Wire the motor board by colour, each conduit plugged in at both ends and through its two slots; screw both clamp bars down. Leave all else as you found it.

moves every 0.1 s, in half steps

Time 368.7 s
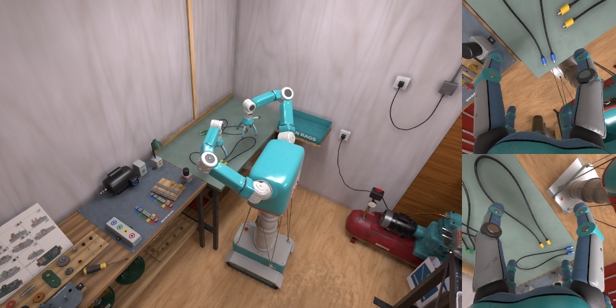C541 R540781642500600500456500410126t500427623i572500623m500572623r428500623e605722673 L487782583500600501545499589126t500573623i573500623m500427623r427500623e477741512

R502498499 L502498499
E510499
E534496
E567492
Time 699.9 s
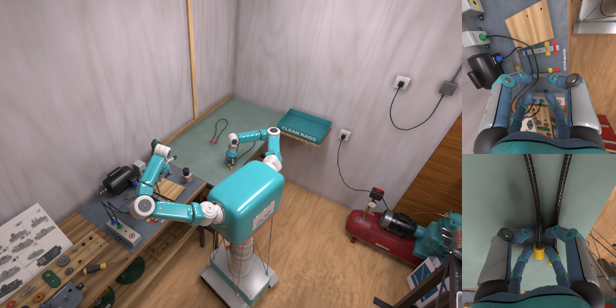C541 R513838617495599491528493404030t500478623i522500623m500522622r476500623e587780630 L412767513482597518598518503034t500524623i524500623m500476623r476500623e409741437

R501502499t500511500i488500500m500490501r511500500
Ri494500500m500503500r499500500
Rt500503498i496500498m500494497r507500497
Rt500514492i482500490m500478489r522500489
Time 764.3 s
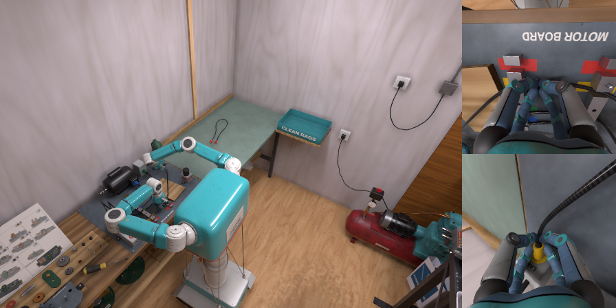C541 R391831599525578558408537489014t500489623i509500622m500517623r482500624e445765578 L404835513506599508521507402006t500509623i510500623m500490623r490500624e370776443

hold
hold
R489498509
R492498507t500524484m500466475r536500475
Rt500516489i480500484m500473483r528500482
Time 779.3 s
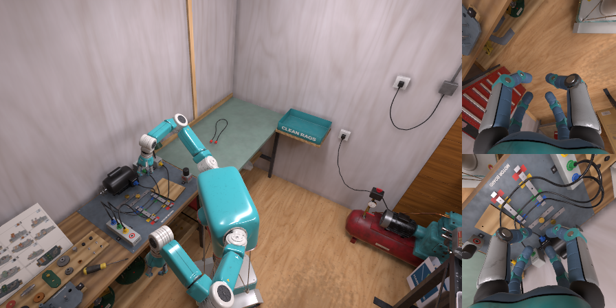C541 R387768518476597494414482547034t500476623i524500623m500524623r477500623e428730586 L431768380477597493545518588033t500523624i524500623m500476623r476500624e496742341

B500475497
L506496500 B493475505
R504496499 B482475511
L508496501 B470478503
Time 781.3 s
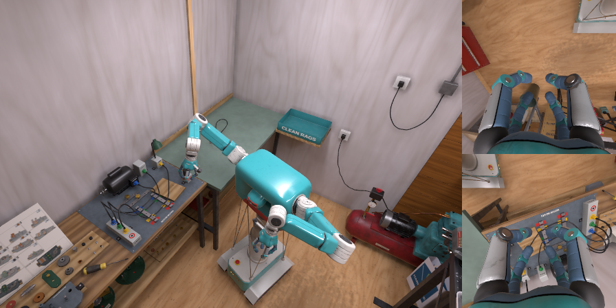C541 R448768511480597485402482509034t500476623i524500623m500524623r477500623e458729590 L544768401481597484506518598033t500523624i524500623m500476623r476500624e619743392

hold
hold
hold
hold
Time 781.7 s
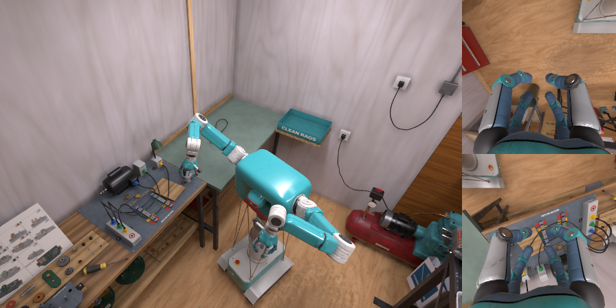C541 R448768510480597485402482509034t500476623i524500623m500524623r477500623e458729589 L544768401481597484506518598033t500523624i524500623m500476623r476500624e619743392

B499500496
B497500487
B495500473
R503496505 L502496504 B492500461
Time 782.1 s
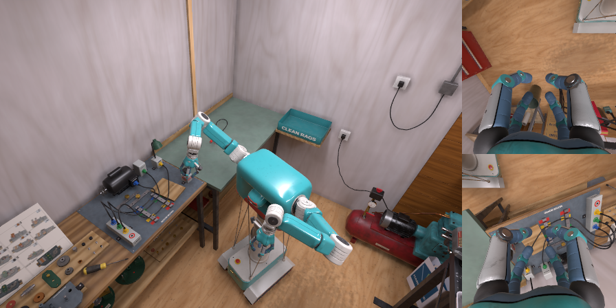C541 R449768517480597486403482514034t500476623i524500623m500524623r477500623e462729594 L540768404481597485511518598033t500523624i524500623m500476623r476500624e615743390

B490499450
B488497438
R499498502 L497498500 B487496428
B486495417
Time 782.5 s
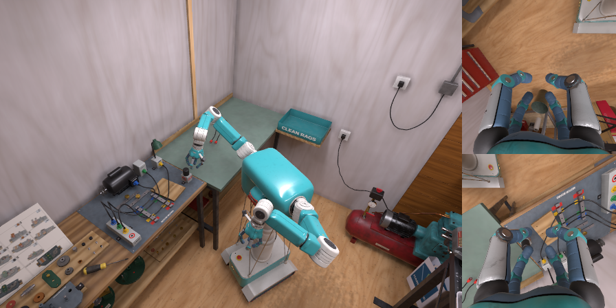C541 R454768535478597489405482526034t500476623i524500623m500524623r477500623e478730611 L529768411479597487523518596033t500523624i524500623m500476623r476500624e600742387

R501498503 B485494411
B485492406
L500498500 B486490402
B487488402
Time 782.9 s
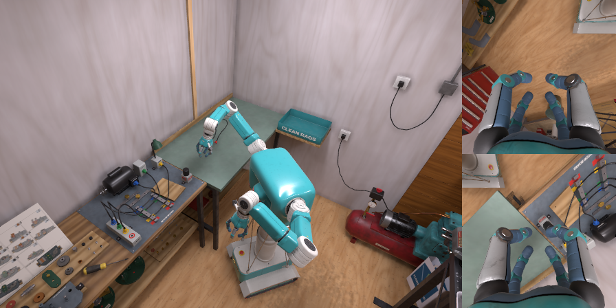C541 R466767561476597494413481545034t500476623i524500623m500524623r477500623e505730631 L514768424476597492542518589033t500523624i524500623m500476623r476500624e579742387

B488487406
B490485414
B491483426
L500498500 B492482439
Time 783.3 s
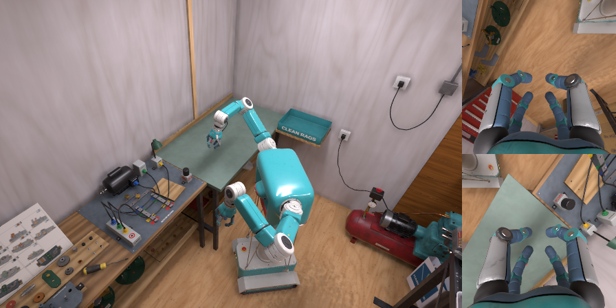C541 R481768585476597499424482562034t500476623i524500623m500524623r477500623e532730644 L499768441475597497560518578033t500523624i524500623m500476623r476500624e556742390

L502498498 B494480451
B496479466
R496498500 B499477482
R498498498 L500498498 B503477483
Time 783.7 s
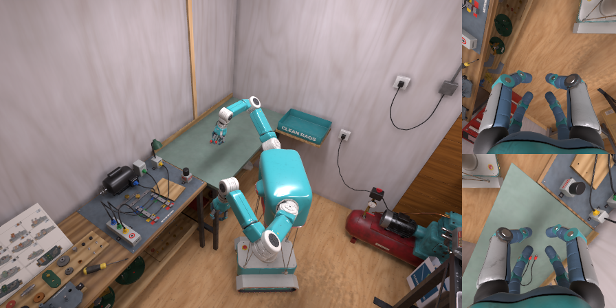C541 R487768593476597501430482569034t500476623i524500623m500524623r477500623e545730648 L492768448475597499567518572033t500523624i524500623m500476623r476500624e544742393

L502498498 B508476480
B513475476
B518474468
B521473458
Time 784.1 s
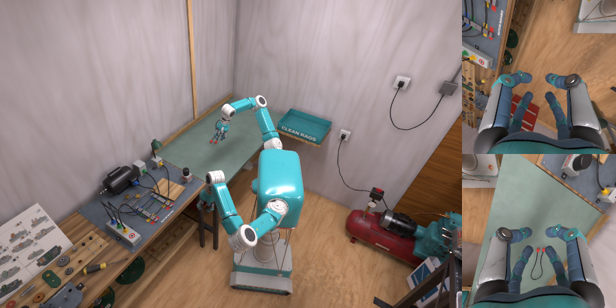C541 R492768608476597505442481579034t500476623i524500623m500524623r477500623e555730652 L474768464475597503577518561033t500523624i524500623m500476623r476500624e520743400

L498498502 B523472452
B524471451
B523469454
B520468461
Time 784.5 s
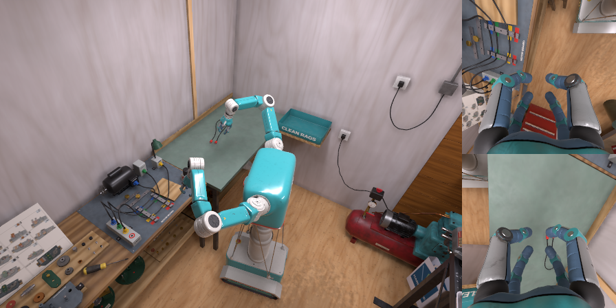C541 R498768626478597510459482589034t500476623i524500623m500524623r477500623e570730656 L451768489477597508588518544033t500523624i524500623m500476623r476500624e484742417

B516466472
B511464486
B506462501
R503496497
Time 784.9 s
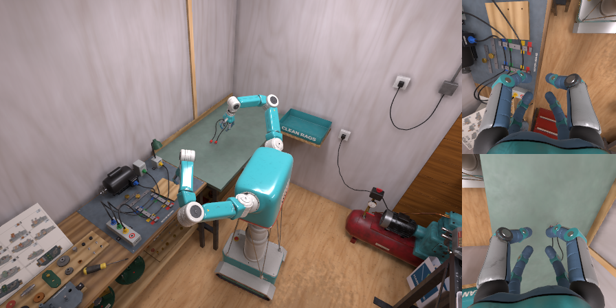C541 R501768634479597512467482593034t500476623i524500623m500524623r477500623e578730657 L442768501478597510592517536033t500523624i524500623m500476623r476500624e465742429

L506496495
hold
hold
hold
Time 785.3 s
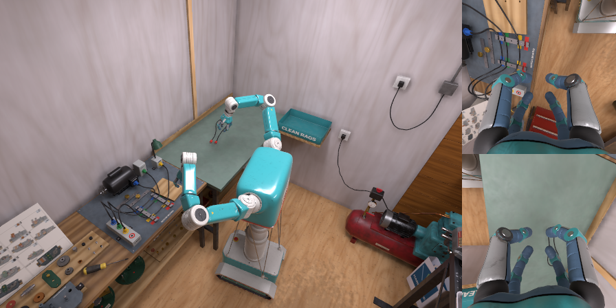C541 R498768631478597511463482591034t500476623i524500623m500524623r477500623e572730658 L444768496477597509590518539033t500523624i524500623m500476623r476500624e469743425

hold
hold
hold
hold
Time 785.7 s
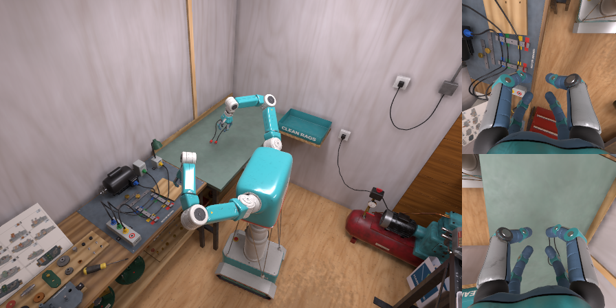C541 R498768632478597511464482591034t500476623i524500623m500524623r477500623e573730658 L444768497477597509590518539033t500523624i524500623m500476623r476500624e469743426

hold
B500500500
hold
hold
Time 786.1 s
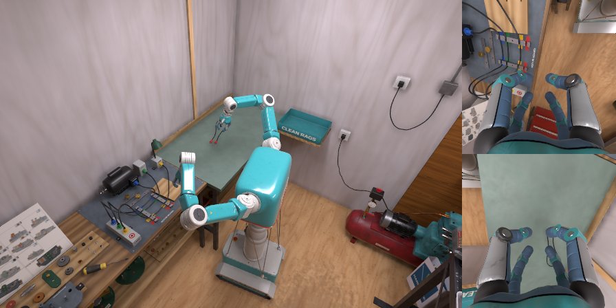C541 R496768631478597511463482591034t500476623i524500623m500524623r477500623e571730658 L443768496477597509590518539033t500523624i524500623m500476623r476500624e468742425

R509496501 L503496503
hold
R500502504502492499500 L502498499
R488516518505466496500
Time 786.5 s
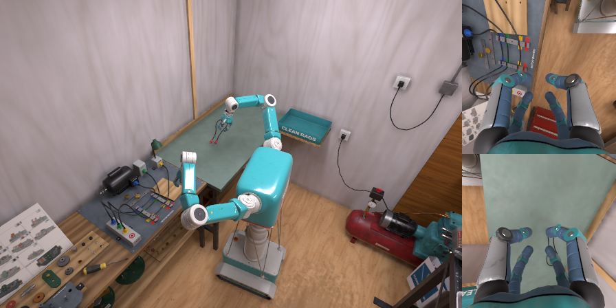C541 R498769632478597511458481589034t500476623i524500623m500524623r477500623e573730658 L444768497477597509590518539033t500523624i524500623m500476623r476500624e468742426

R488526529508442492500
R490528534510432492500
R491528534510430492500 L506496498
R489528535510430492500
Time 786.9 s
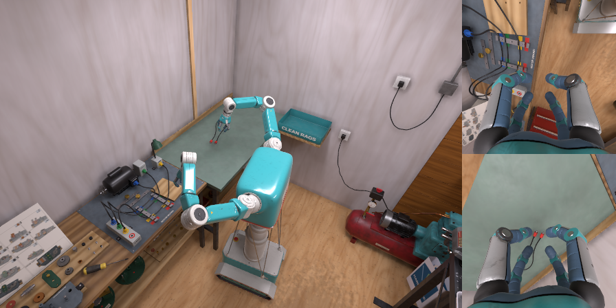C541 R495775640481598506419481556034t500476623i524500623m500524623r477500623e573735661 L444768497477597509590518539033t500523624i524500623m500476623r476500624e468742426

R487528536510430492500e494514507
R489530535510430492500e493512505
R490530532508430494500e492516508
R488530533508430494500
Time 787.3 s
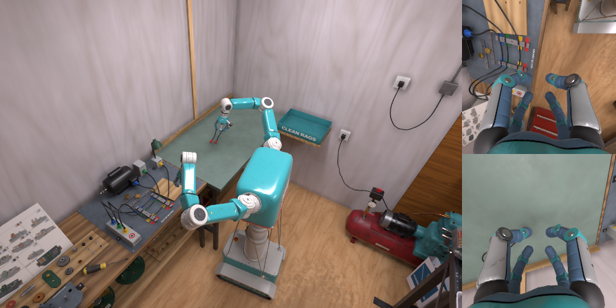C541 R493782647484599503402484512034t500476623i524500623m500524623r477500623e571739663 L444768497477597509590518539033t500523624i524500623m500476623r476500624e468743426

R489528535507430495500
R489528535507430495500 L501498497
R489528535507430495500
R490530532506430498500
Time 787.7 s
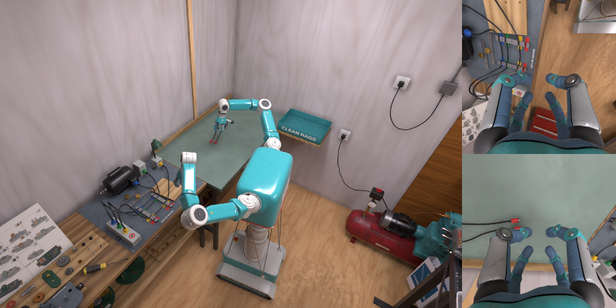C541 R490790655488599499412489454034t500476623i524500623m500524623r477500623e568743664 L444768497477597509590518539033t500523624i524500623m500476623r476500624e468743425

R488530533506430498500e486514504
R489528535506430498500e484512502
R489528535504430498500e482516503
R491530534504430498500e482518503
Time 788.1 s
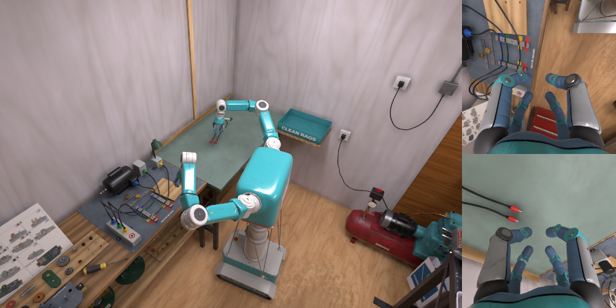C541 R488796662491599496442491419034t500476623i524500623m500524623r477500623e565746665 L444768497477597509590518539033t500523624i524500623m500476623r476500624e468742425

R491530534504428498500
R489528535503428501500
R488528533503430501500
R489528535503430501500
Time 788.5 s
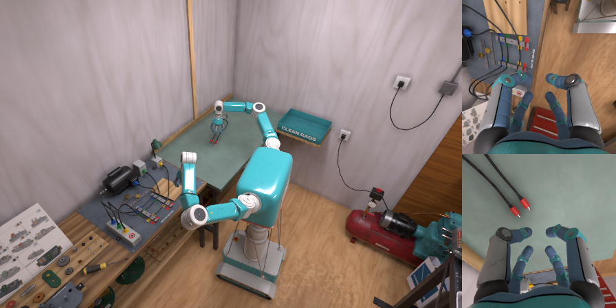C541 R485804671495600493498493400034t500476623i524500623m500524623r477500623e560752666 L444768497477597509590518539033t500523624i524500623m500476623r476500624e468743425

R491524530501438502500
R495512515501466502500
R501500502501490502500
R502496499
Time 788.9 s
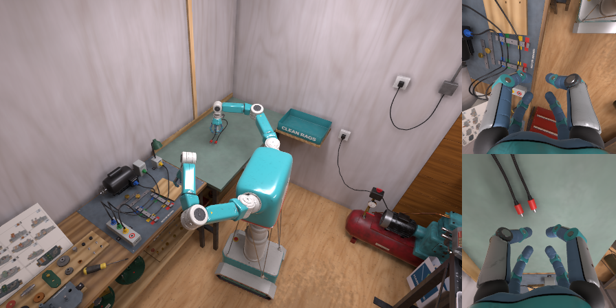C541 R484807674496600492520493402034t500476623i524500623m500524623r477500623e558755666 L444768497477597509590518539033t500523624i524500623m500476623r476500624e468743425

R502498499500500500500
hold
hold
R498512512500476500500e490504498
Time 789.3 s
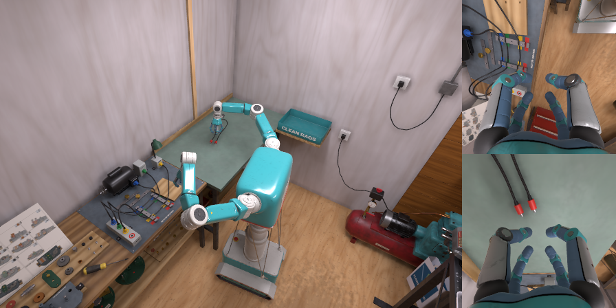C541 R484807674496600492522493403034t500476623i524500623m500524623r477500623e558755666 L444768497477597509590518539033t500523624i524500623m500476623r476500624e468743426

R494528522500454500500e481514497
R492540523501458502500e483522501
R495548515501472502500e488524503
R500550506500486500500e493524503 L502498499
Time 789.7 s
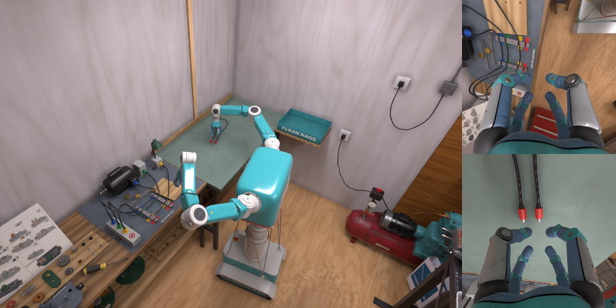C541 R482817678498600490548492413034t500476623i524500623m500524623r477500623e554759666 L444768497477597509590518539033t500523624i524500623m500476623r476500624e468742425

R500548500e496518502
R500530500e501514502
R502510499e503506501
R504500498
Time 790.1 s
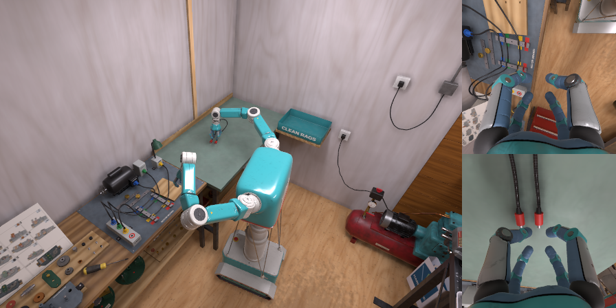C541 R482823678498600490548492413034t500476623i524500623m500524623r477500623e553762667 L444768497477597509590518539033t500523624i524500623m500476623r476500624e468743426

hold
hold
R505512511501500502500
R507526523
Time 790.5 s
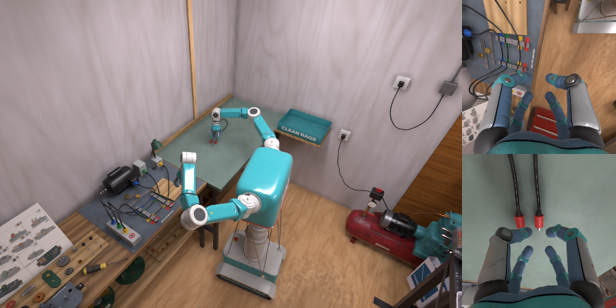C541 R483824679498600491548493413034t500476623i524500623m500524623r477500623e554762667 L444768497477597509590518539033t500523624i524500623m500476623r476500624e468743426

R510532528
R509532527
R507530523501500502500
R506530519
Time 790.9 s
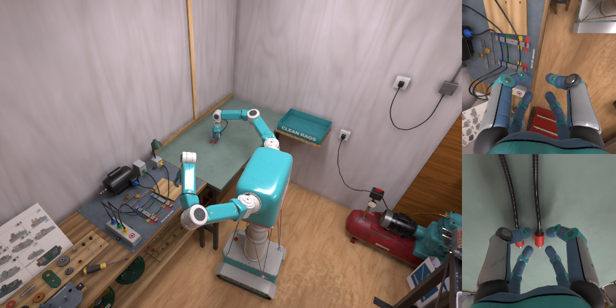C541 R484833685497600491549493413034t500476623i524500623m500524623r477500623e554766667 L444768497477597509590518539033t500523624i524500623m500476623r476500624e468743426

R505528513
R502526506
R503520501
R502512499
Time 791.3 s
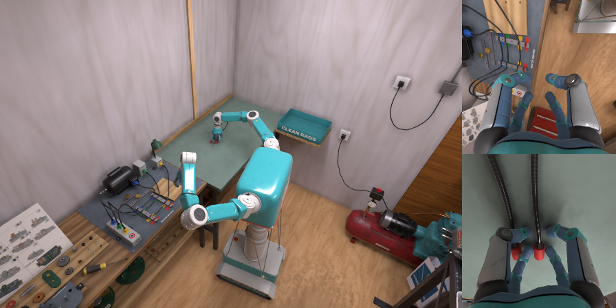C541 R485838687497600491549493413034t500476623i524500623m500524623r477500623e553770668 L444768497477597509590518539033t500523624i524500623m500476623r476500624e468743426

R502506499
hold
Ri500500501
R502504499
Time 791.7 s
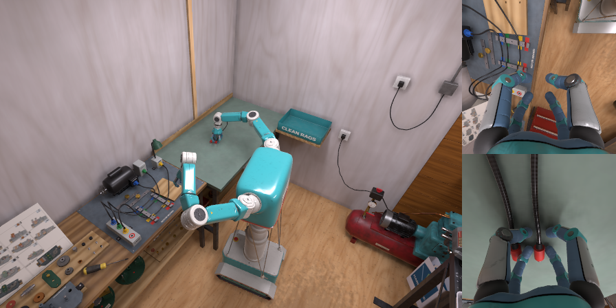C541 R485839687497600491549494413034t500477623i523500622m500524623r477500623e553770668 L444768497477597509590518539033t500523624i524500623m500476623r476500624e468743426

Ri501500501
Rt500499501
Rt500503501i497500501m500496500r503500501
Rt500511501i489500501m500488500r511500501
